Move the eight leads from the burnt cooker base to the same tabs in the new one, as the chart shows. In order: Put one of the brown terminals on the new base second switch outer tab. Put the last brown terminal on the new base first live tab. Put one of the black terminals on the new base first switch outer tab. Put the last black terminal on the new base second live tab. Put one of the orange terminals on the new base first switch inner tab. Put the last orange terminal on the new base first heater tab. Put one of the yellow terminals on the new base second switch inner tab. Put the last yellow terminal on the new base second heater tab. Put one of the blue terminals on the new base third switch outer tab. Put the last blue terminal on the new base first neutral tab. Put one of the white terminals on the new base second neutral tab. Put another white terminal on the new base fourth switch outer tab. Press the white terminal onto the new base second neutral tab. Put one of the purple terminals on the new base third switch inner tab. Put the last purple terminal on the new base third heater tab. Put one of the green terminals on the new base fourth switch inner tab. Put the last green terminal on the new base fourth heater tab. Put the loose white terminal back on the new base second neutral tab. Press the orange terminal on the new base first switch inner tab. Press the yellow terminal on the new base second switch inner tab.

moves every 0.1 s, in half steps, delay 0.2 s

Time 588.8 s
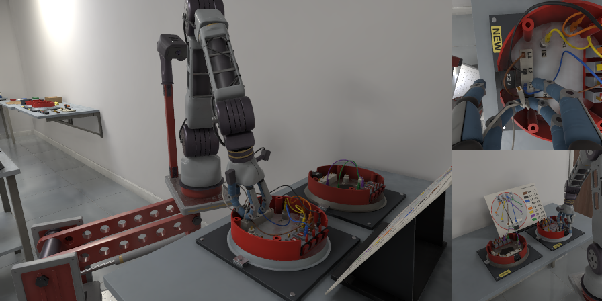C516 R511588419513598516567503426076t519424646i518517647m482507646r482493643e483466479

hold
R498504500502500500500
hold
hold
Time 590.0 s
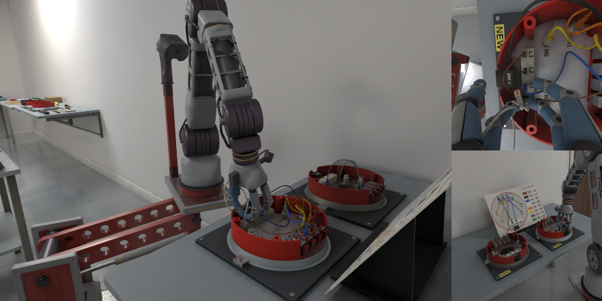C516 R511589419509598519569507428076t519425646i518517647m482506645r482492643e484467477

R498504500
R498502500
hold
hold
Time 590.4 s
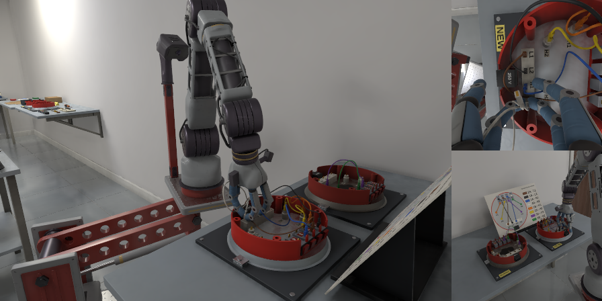C516 R511588419510598519569507428076t519425646i518517647m482507645r482493643e484467477

Rm500470480r500526484
Rm500508499r500485502
Rm500510499
Rm500511498r500484501
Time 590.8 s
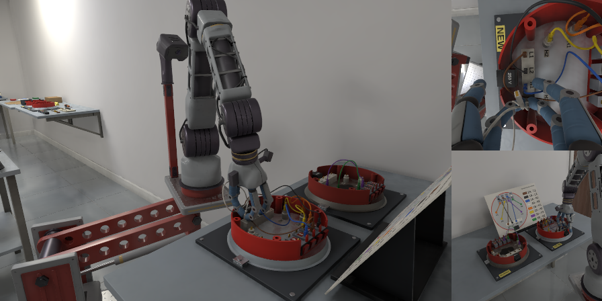C516 R511588419510598519569507428076t519425646i518517647m482507645r482491644e484467477

Rm500511501r500481503
Rm500501502r500481505
Rm500497502r500484505
Rm500494501r500489505
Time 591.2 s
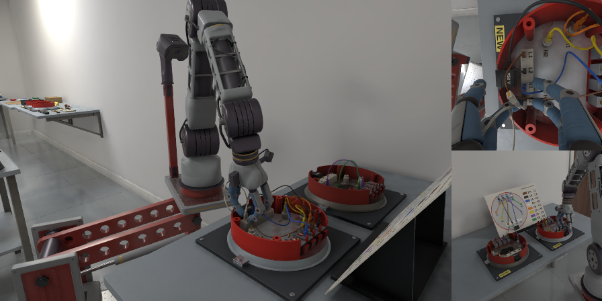C516 R512588418510598519569507428076t519424646i518517647m482519645r482485643e484467477

Rr500493504
Rr500497504
Rr500499503
Rr500501502
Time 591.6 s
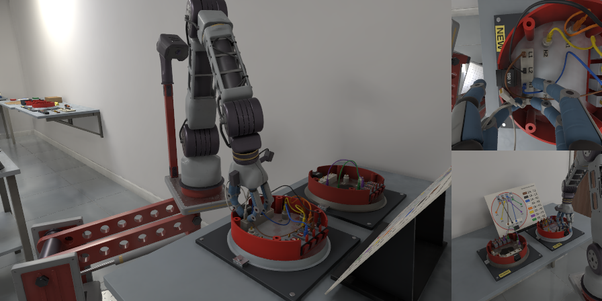C516 R512588419509598520569508428076t519424646i518517647m482513646r482485646e484467477

R498508502r500502500
R498502502r500501498
R498496500r500499496
R498496500r500494497
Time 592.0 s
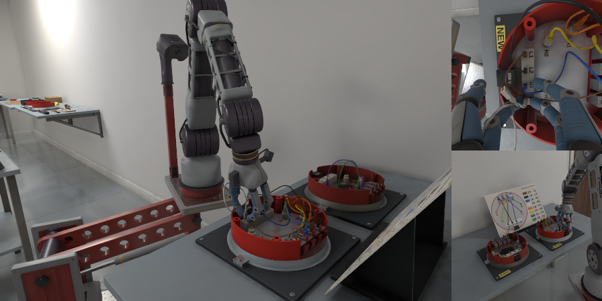C516 R511588419510598520569508428076t519424646i518517647m482513646r482488646e484467477

Rr500493497
R500498500r500497500
Rm500501501r500501502
Rr500502504
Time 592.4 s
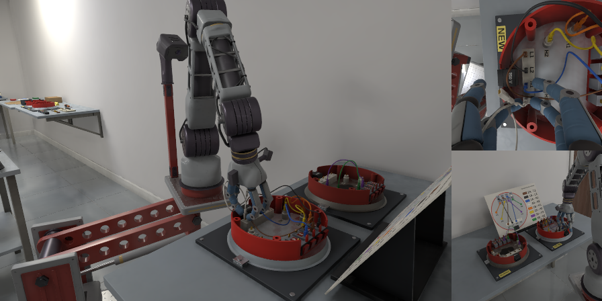C516 R511587419510597520569507428076t519424646i518517647m482513646r482484642e484467478

Rm500501501
Rm500501500r500502502
hold
hold
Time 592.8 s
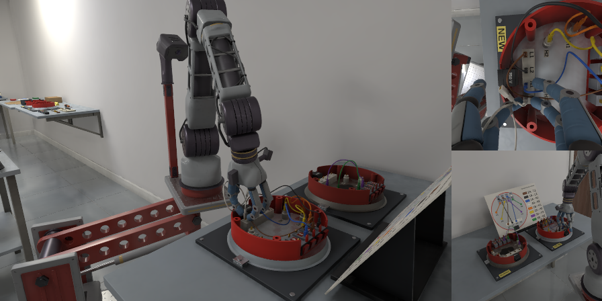C516 R511587419510597520569507428076t519424646i518517647m482514647r482486646e484467478

hold
hold
R500502500
R500502502
hold
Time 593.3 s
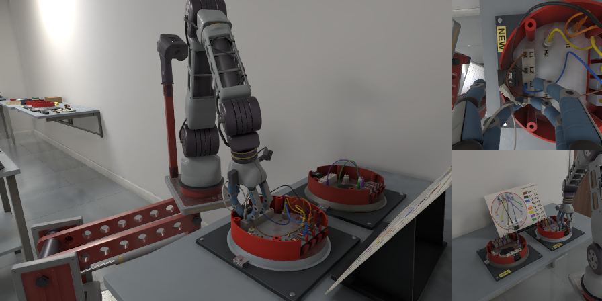C516 R511587419510597520569507428076t519424646i518517647m482515646r482487647e484467478

hold
hold
Rm500486495r500515493
Rr500523488
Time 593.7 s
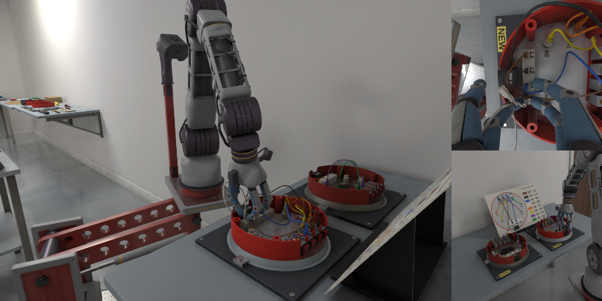C516 R511587419510597520569507428076t519424646i518517647m482515646r482487647e484467478

Rr500522488
Rm500485494r500522487
Rm500481492r500522487
R502500498
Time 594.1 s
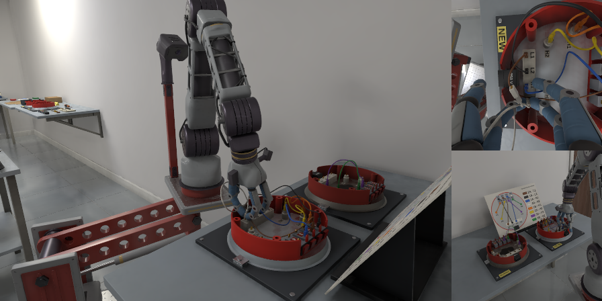C516 R511588419510597520569507428076t519424646i518517647m482510645r482494644e484467478

hold
hold
hold
Rm500503498r500505495
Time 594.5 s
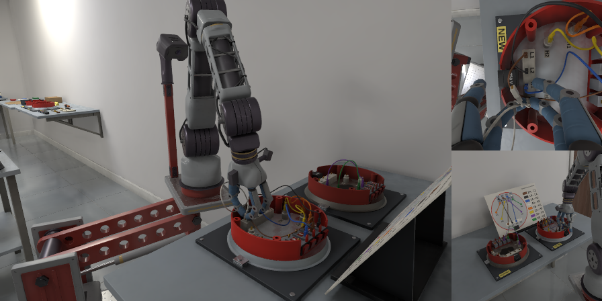C516 R511588419510597520569507428076t519424646i518517647m482510646r482494644e484467478

Rm500509498r500499497
Rm500511498r500494498
Rm500513499r500490500
Rm500504501r500487502
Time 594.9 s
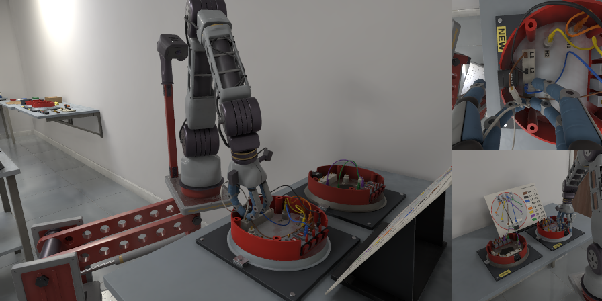C516 R511588419510597520569507428076t519424646i518517647m482516644r482491642e484467478

Rm500498502r500491504
Rm500494502r500500503
Rr500506503
Rr500511502
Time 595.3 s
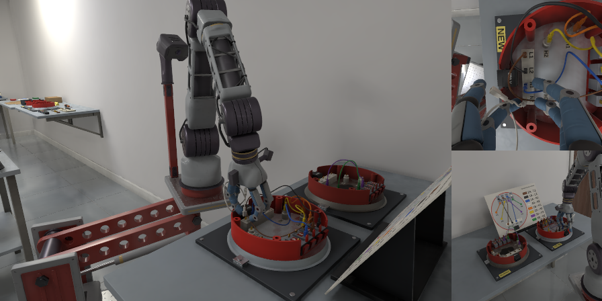C516 R511587419510598520569507428076t519424646i518517647m482519645r482483644e484467478

Rr500511501
Rr500510499
Rr500500499
Rm500502501r500492500
